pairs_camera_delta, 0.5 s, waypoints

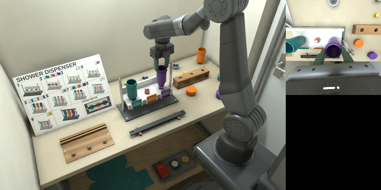R 94 -141 1174, 3 74 67, 85 -37 37, 50. Base. Camera 907, -3 -74 -67

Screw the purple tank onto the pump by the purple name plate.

position x=+1 y=+4 z=+4 grip=-10 | base forward=+0 left=+0 turn_left=+0.0
